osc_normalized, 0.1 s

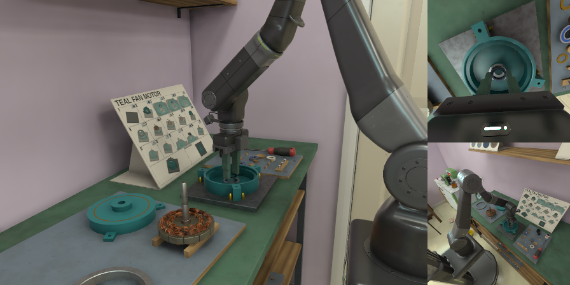R 496 -173 56, 1 0 -100, -28 -96 0, 33. Base. Camera 187 648 403, 39 -88 -28, -92 -40 -3

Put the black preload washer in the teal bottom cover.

[-0.002, 0.000, -0.021, 0.000, 0.000, 0.000, 1.00, 0.000, 0.000, 0.000]
